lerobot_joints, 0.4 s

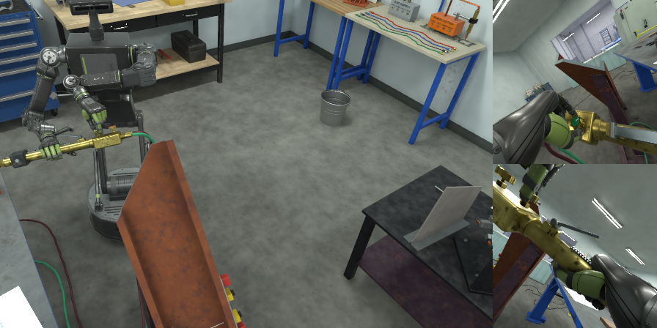R joints 25 25 -24 102 8 -23 27, 633 -136 1040, 77 30 -57, 55 15 82, 0, tips 76 58 100, 20 33 82, 6 28 75, -8 25 73, -19 26 74. L joints 101 4 -95 91 43 -116 118, 555 14 1139, 42 18 -89, -66 -61 -44, 8, tips 15 -32 124, 16 -67 125, 7 -44 65, -10 -41 57, -21 -40 52. Torso joints 466. Base. Camera 1972 313 2141, -74 18 -65, 18 98 6
{"right_j1.pos": 24.9, "right_j2.pos": 24.5, "right_j3.pos": -23.8, "right_j4.pos": 101.7, "right_j5.pos": 7.6, "right_j6.pos": -22.8, "right_j7.pos": 26.8, "right_grip.pos": 0, "right_thumb_x.pos": 75.8, "right_thumb_y.pos": 57.9, "right_thumb_z.pos": 100.1, "right_index_x.pos": 20.0, "right_index_y.pos": 33.4, "right_index_z.pos": 82.2, "right_middle_x.pos": 5.6, "right_middle_y.pos": 28.3, "right_middle_z.pos": 75.2, "right_ring_x.pos": -8.1, "right_ring_y.pos": 24.7, "right_ring_z.pos": 73.0, "right_little_x.pos": -18.9, "right_little_y.pos": 25.6, "right_little_z.pos": 73.6, "left_j1.pos": 101.3, "left_j2.pos": 3.7, "left_j3.pos": -94.7, "left_j4.pos": 91.3, "left_j5.pos": 43.3, "left_j6.pos": -115.9, "left_j7.pos": 118.4, "left_grip.pos": 9, "left_thumb_x.pos": 14.8, "left_thumb_y.pos": -31.7, "left_thumb_z.pos": 123.9, "left_index_x.pos": 16.0, "left_index_y.pos": -66.8, "left_index_z.pos": 125.0, "left_middle_x.pos": 6.5, "left_middle_y.pos": -43.5, "left_middle_z.pos": 64.9, "left_ring_x.pos": -9.5, "left_ring_y.pos": -41.2, "left_ring_z.pos": 57.4, "left_little_x.pos": -21.3, "left_little_y.pos": -40.2, "left_little_z.pos": 52.4, "t1.pos": 465.9, "forward.pos": 0.0, "left.pos": 0.0, "turn_left.pos": 0.0}

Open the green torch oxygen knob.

{"right_j1.pos": 25.2, "right_j2.pos": 24.8, "right_j3.pos": -23.4, "right_j4.pos": 102.6, "right_j5.pos": 9.5, "right_j6.pos": -24.9, "right_j7.pos": 28.4, "right_grip.pos": 0, "right_thumb_x.pos": 68.2, "right_thumb_y.pos": 79.2, "right_thumb_z.pos": 89.2, "right_index_x.pos": 19.6, "right_index_y.pos": 31.2, "right_index_z.pos": 79.7, "right_middle_x.pos": 5.6, "right_middle_y.pos": 28.9, "right_middle_z.pos": 70.5, "right_ring_x.pos": -8.2, "right_ring_y.pos": 24.8, "right_ring_z.pos": 70.3, "right_little_x.pos": -16.4, "right_little_y.pos": 25.2, "right_little_z.pos": 68.5, "left_j1.pos": 101.7, "left_j2.pos": 3.6, "left_j3.pos": -94.9, "left_j4.pos": 91.1, "left_j5.pos": 44.0, "left_j6.pos": -115.9, "left_j7.pos": 118.6, "left_grip.pos": 0, "left_thumb_x.pos": 17.6, "left_thumb_y.pos": -50.0, "left_thumb_z.pos": 117.8, "left_index_x.pos": 17.6, "left_index_y.pos": -48.8, "left_index_z.pos": 119.1, "left_middle_x.pos": 6.5, "left_middle_y.pos": -44.9, "left_middle_z.pos": 62.8, "left_ring_x.pos": -10.1, "left_ring_y.pos": -41.7, "left_ring_z.pos": 56.7, "left_little_x.pos": -21.2, "left_little_y.pos": -40.7, "left_little_z.pos": 52.0, "t1.pos": 465.4, "forward.pos": 0.0, "left.pos": 0.0, "turn_left.pos": 0.0}
